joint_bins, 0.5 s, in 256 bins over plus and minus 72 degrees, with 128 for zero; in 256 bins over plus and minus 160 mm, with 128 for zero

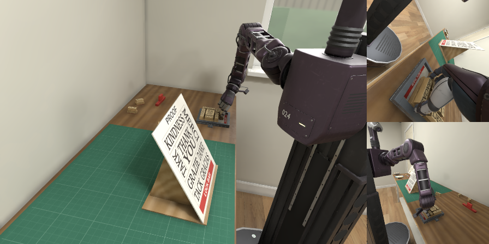R joints 41 109 -140 81 36 66 -20, 36 -520 833, 33 -16 -93, 51 86 3, 41, tips 12 2 105, 13 75 106, 6 37 55, -9 35 49, -18 34 45. Torso joints 670. Base. Camera 610 432 1363, -31 -82 -48, -94 32 7

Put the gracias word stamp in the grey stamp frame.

128 128 128 128 128 128 128 144 128 122 128 128 135 128 128 128 131 128 128 130 127 128 129 128 128 128 128
